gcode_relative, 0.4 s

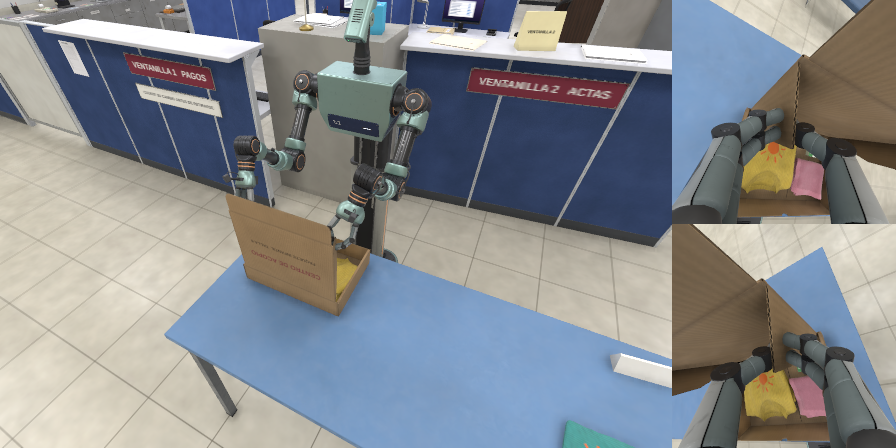R 649 -179 330, 56 20 -80, -21 -90 -37, 0, tips 0 -10 146, 12 6 145, -12 9 146. L 646 186 330, 56 -20 -80, 21 -90 37, 0, tips 0 9 145, 12 -8 145, -12 -10 146. Base. Camera 1334 559 1122, -65 -35 -67, -46 89 -2

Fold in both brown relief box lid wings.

T1 G91 G1 X0.0 Y0.0 Z0.0 A0.0 B0.0 C0.0 S12.4
T1 M100 (thumb) 0.0 -8.8 0.5
T1 M100 (index) 0.0 9.5 1.1
T1 M100 (middle) 0.0 8.9 0.4
T2 G91 G1 X0.0 Y0.0 Z0.0 A0.0 B0.0 C0.0 S13.6
T2 M100 (thumb) 0.0 9.8 0.5
T2 M100 (index) 0.0 -9.8 1.1
T2 M100 (middle) 0.0 -9.1 0.4
